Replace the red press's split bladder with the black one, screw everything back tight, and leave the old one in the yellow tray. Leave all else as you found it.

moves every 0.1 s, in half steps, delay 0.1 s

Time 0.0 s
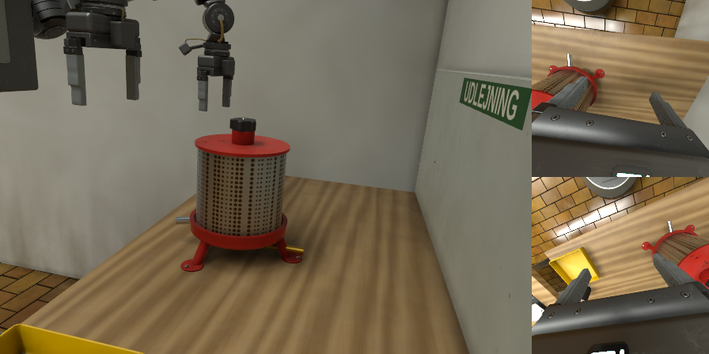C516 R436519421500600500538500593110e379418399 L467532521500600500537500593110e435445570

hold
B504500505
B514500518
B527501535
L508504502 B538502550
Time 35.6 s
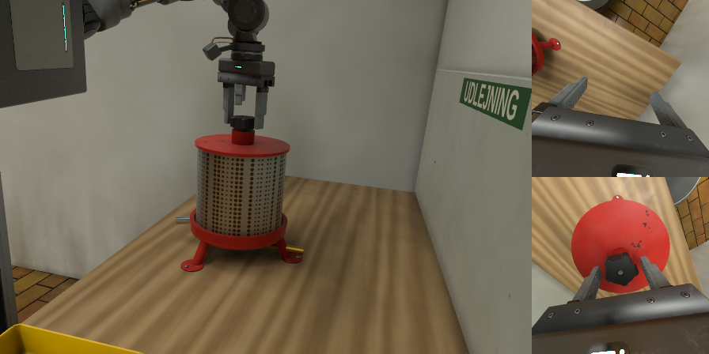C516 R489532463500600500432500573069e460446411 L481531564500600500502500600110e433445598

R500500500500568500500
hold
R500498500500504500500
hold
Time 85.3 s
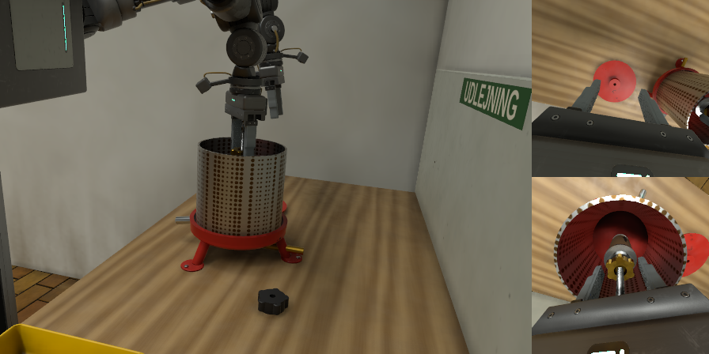C516 R490548463500600500471500596061e464461411 L508535529519598496482499402068e453446572

hold
hold
hold
R499500498500500500460
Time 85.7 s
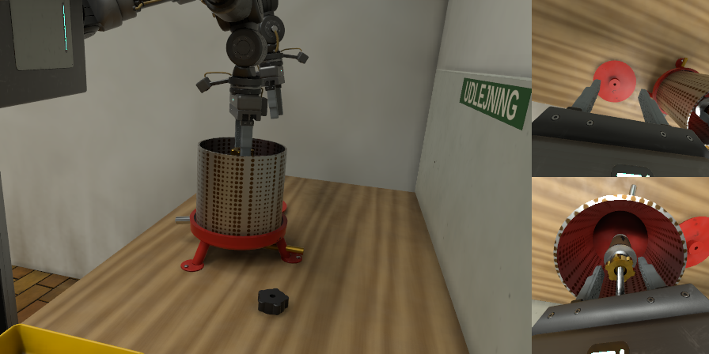C516 R490548463500600500476500597061e464461411 L508535529519598496482499402068e453446572

R499500498500500500460
R500500500500500500460
R500500500500500500460
R500500500500500500490
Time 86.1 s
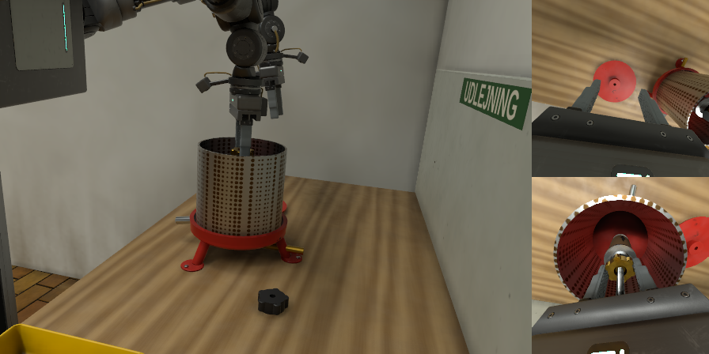C516 R490548463500600500476500597044e464461411 L508535529519598496482499402068e453446572

R500500500500500500490
R500500500500476500490
R500500500500432500500e496480506
R500498500500400500500
R500498500500390500500
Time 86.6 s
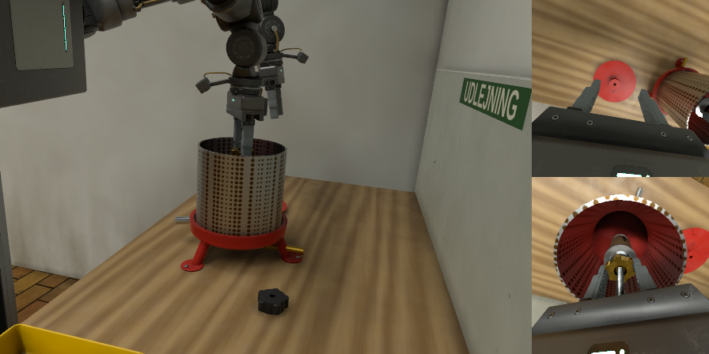C516 R490548463500600500447500585044e463458412 L508535529519598496482500402068e453446572

R500498500500388500500e491470510
R500498500500388500500
R500498500500388500500
R500496500500388500500
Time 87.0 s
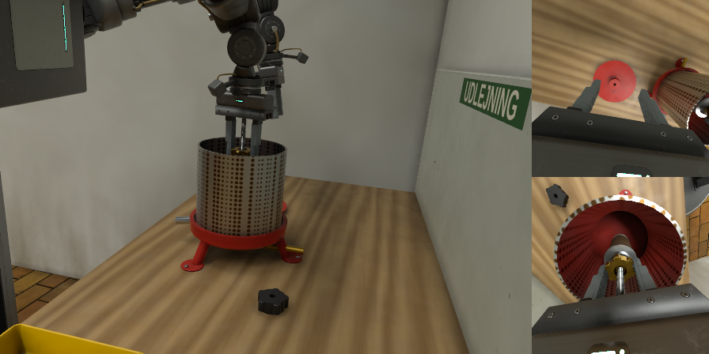C516 R490548463500600500402500520044e462453414 L508535529519598496482499402068e453446572

R500496500500388500500e488468515
R500496500500390500500
R500496500500388500500e491480510
R500496500500390500500
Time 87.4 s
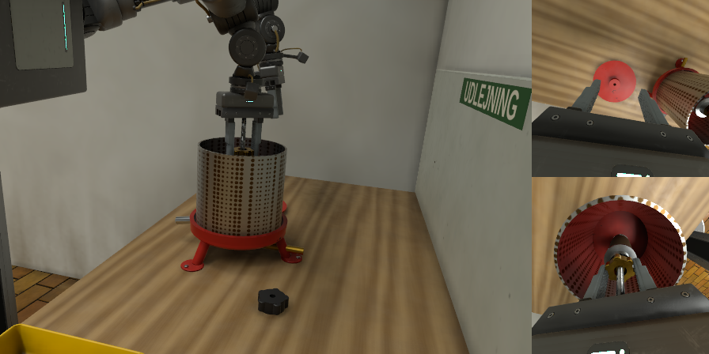C516 R490548463500600500418500442044e459448417 L508535529519598496482499402068e453446572

R500496500500388500500e498496501
R498494501500388500500
R498494501500388500500e499496498
R498494501500388500500e501500496
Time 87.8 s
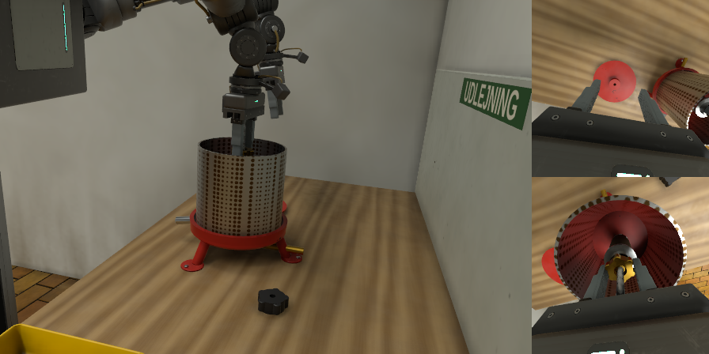C516 R490548463500600500486500401044e459447417 L509535529519598496482499402068e453446572

R500494500500388500500e500500494
R500494500502388499500e497494499
R500494500502388499500e499496498
R500492500500388500500e499496496
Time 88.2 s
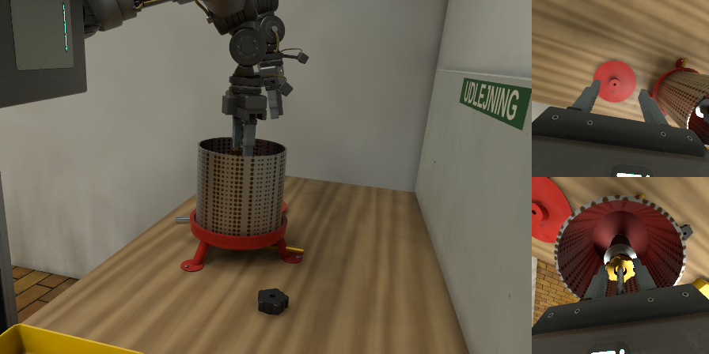C516 R490548463500600500563500422044e459447417 L508535529519598496482499402068e453446572

R499492498500388500500e499496496
R499492498502390499500e499496496
R499492498500414500500e499496496
R497494499500456500500e499496498
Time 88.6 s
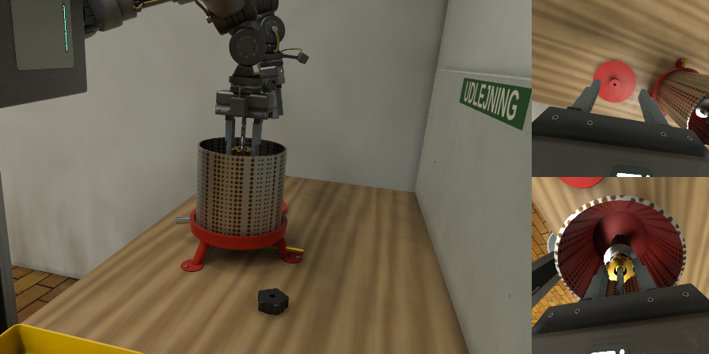C516 R490547463500600500600500490044e459446417 L509535529519598496482499402068e453446572

hold
hold
R500500500
R500488500 L500500500500500500494
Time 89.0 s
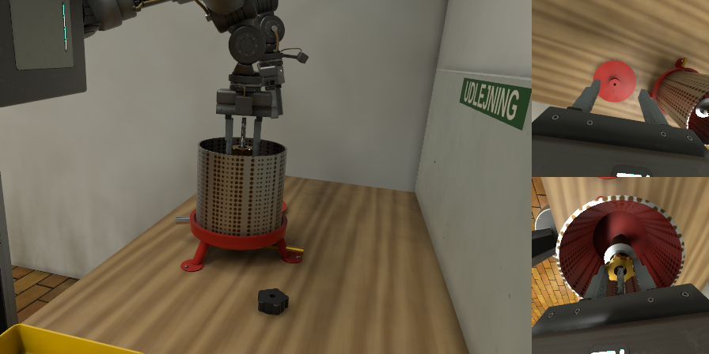C516 R490547463500600500600500502044e459446417 L509535529519598496482499402068e453446572

R498468501
R498444501
R500426500
R499416498 L497486497499502498500
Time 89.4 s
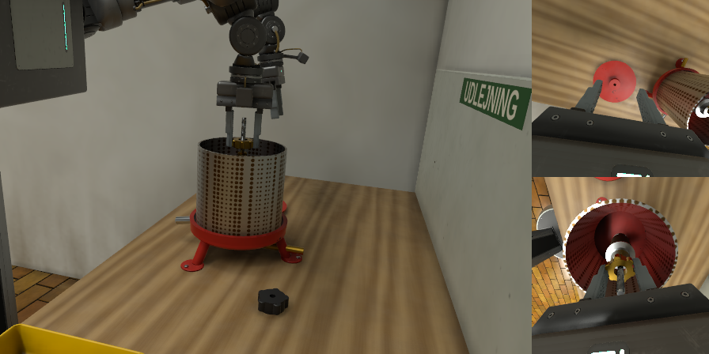C516 R490539463500600500600500501044e456440416 L509535529519598496482499402062e453446572

R500416500 L496464495499508498500
R495426485500502500500 L492446477500516494500
R491444454500506500500 L485440450499524492500
R487472424500510500500 L479452425499526492500
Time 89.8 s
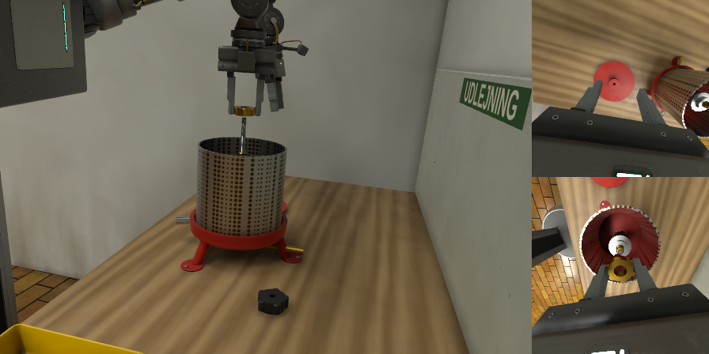C516 R489523461500600499600500500044e451430411 L508528526522597494474500403062e451441572

R485500404501514502500 L474472405497526492500
R483522394501516502500 L472490398496524493500
R484532396500516500500e494504407 L473500400496522495500e514492453
R483538400500518500500e494510413 L471502400496522495500e516492446
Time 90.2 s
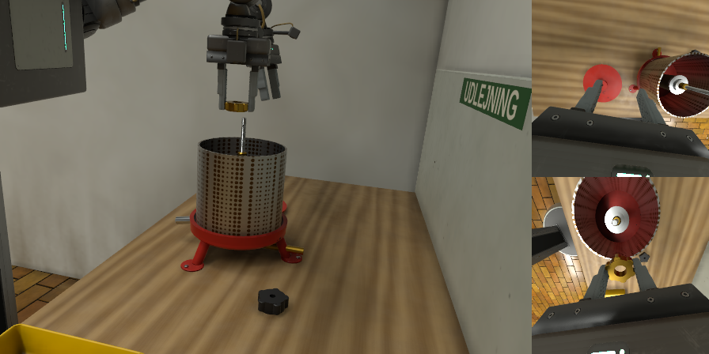C516 R486524441500600500600500490044e451429392 L502522507526596488457500410062e453438564

R483546405500518500500e497524417 L469502401496522493500e517494444
R483558411500520500500e507548413 L468502399496522493500
R485568418500520500500e509560421 L470502398496522493500
R488580428500520500500e512572430 L472502398494522494500
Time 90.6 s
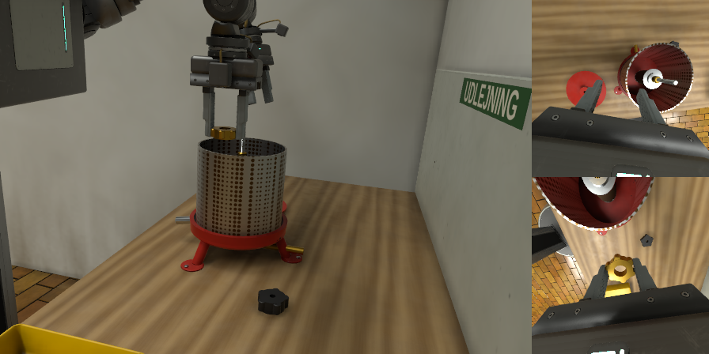C516 R483535422500600500597500476044e451438374 L496523485528594481443500418062e456437551

R490588440498520501500e514580441 L472502404494522496500
R491594454498520501500e516582459 L475502420497518497500
R493598466500518500500e514574474 L480500441497514497500
R494602477500518500500e514582480 L488500464497508497500
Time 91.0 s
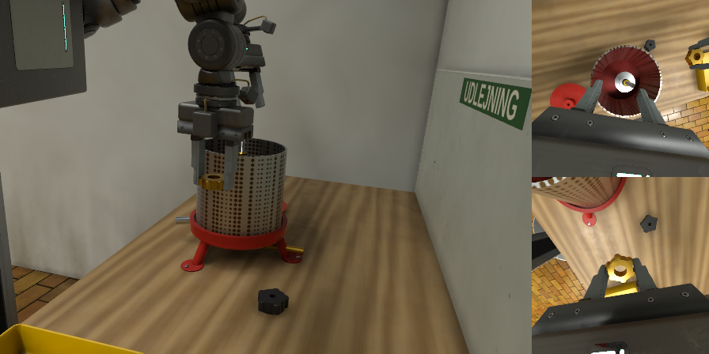C516 R481554409500600500593500462044e455454364 L491523466528593475432500427062e459437540

R497604486499518498500e516598484 L495498485497504499500
R500606494499516498500e515594495
R501606497500516500500e512592504
R498606501500516500500e506598504 Le498502501
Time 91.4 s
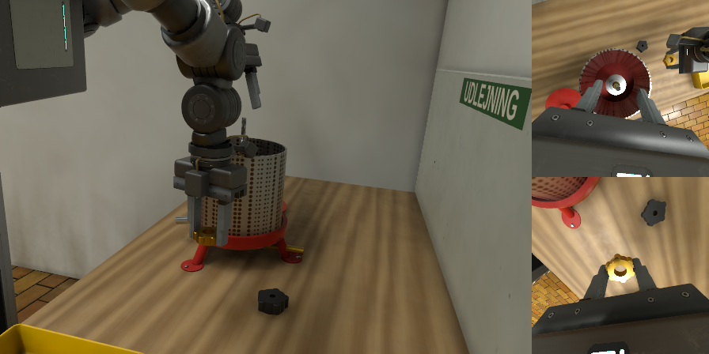C516 R481577406500600500587500451044e458474363 L490523463528592473430500429062e459437539

R499598503501514497500
R500582500499512498500
R500560500500508500500
R501540502
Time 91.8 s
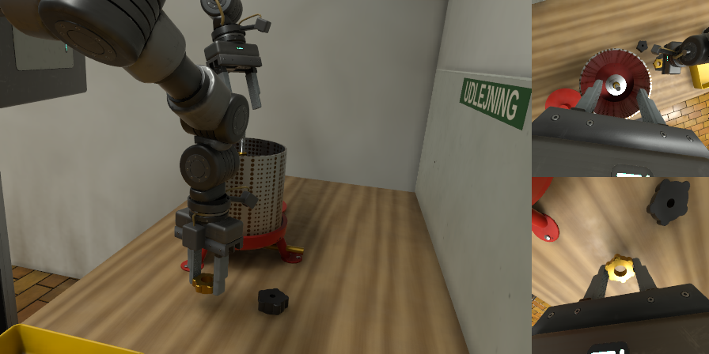C516 R480597406500600499582500443044e458490365 L490523463528592473430500429062e459437539

R499532503
R501520502
R500508500 L500500500
R500502500
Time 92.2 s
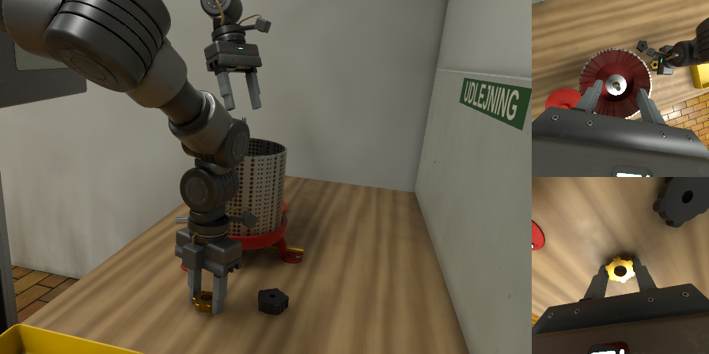C516 R481602407500600500582500442044e458493366 L490523463528592473430500429062e459437539

hold
hold
R498502501500500500534
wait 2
R500502500
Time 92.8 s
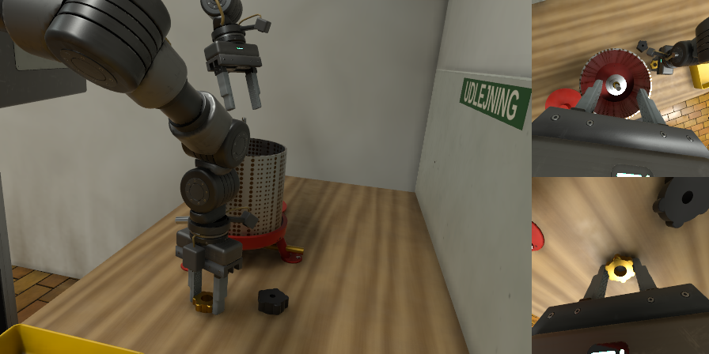C516 R480602407500600500582500442056e458493366 L490523463528592473430500429062e459438539

hold
hold
R500490500 L501512502
R500472500 L501532502
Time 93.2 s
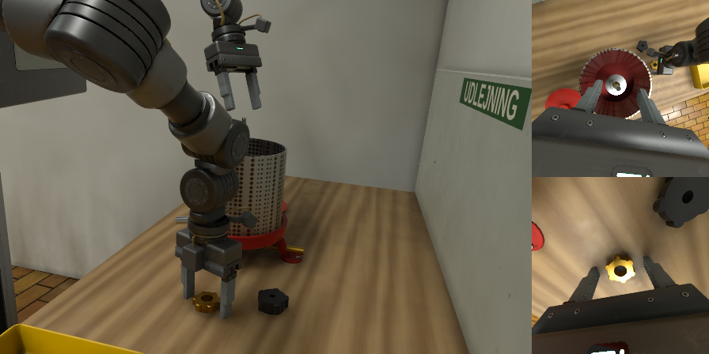C516 R480602407500600500582500442078e458493366 L490523463528592473430500429062e459438539

R500446500502504499500 L501552504
R498426501503508497500 L501564502
R500412500505512496500 L498568501
R500408500505516496500 L497568499
